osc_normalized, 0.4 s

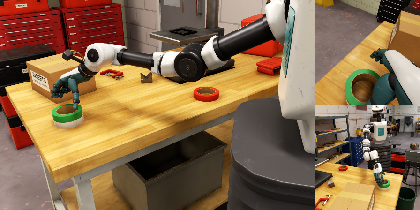R 738 -236 78, 23 37 -90, 89 -45 4, 96, tips 15 -24 116, 21 118 117, 4 119 118, -13 119 115, -28 114 95. Camera 138 542 490, 28 -86 -43, -96 -29 -4

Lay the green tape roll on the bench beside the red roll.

[-0.002, -0.001, -0.074, 0.000, 0.000, 0.000, -1.00, 0.000, 0.000, 0.000, 0.000, 0.000, 0.000, 0.000, 0.000, 0.000, 0.000, 0.000, 0.000, 0.000, 0.000, 0.000]
